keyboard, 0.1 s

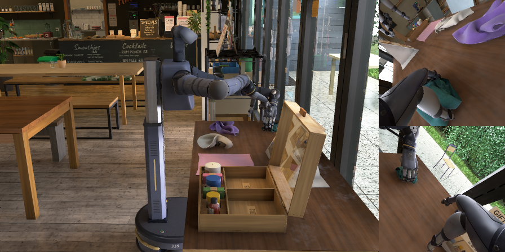R 375 560 2011, 0 100 0, 96 0 29, 96, tips 15 -12 123, 24 104 125, 6 107 125, -10 40 67, -21 39 60. L 482 728 2292, 0 100 0, 42 0 91, 79, tips 15 3 124, 21 -91 125, 4 -91 125, -12 -92 122, -28 -96 107. Base. Camera 743, 0 30 95, 100 2 0

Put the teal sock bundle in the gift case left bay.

L> x9 thumb 0 2 0 index 0 2 0 ring 0 1 0 little 0 2 1
